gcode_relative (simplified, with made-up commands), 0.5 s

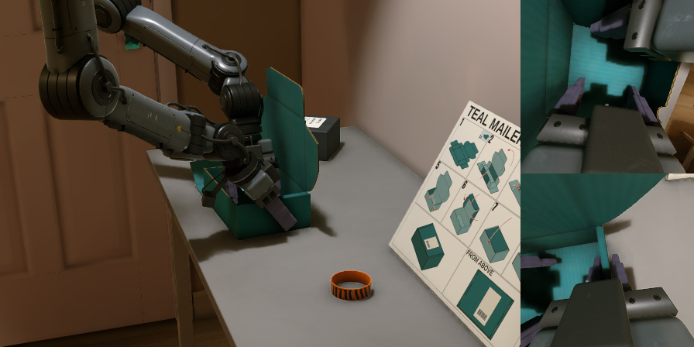R 417 -124 26, 57 -3 -82, 4 -100 7, 19. L 390 -18 25, 1 -36 -93, -100 -4 1, 80. Base. Camera -63 -1580 706, 27 90 -36, 95 -30 -4

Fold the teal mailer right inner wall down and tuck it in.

T1 G91 G1 X3.0 Y0.7 Z15.2 A3.9 B0.1 C0.1 S34.4
T2 G91 G1 X-0.4 Y0.5 Z0.1
